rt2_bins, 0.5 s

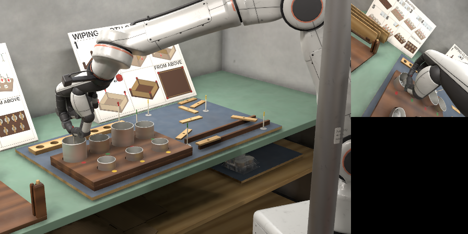R 413 570 896, 10 4 -99, 92 37 10, 0, tips 25 57 154, 27 76 156, 9 64 89, -14 60 80, -31 60 72. Base. Camera -908 773 1413, 89 -32 -34, -34 -94 -1

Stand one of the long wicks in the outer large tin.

0 128 128 118 128 128 128 255 128 128 128 128 128 128 128 128 128 128 128 128 128 128 128 128 128 128
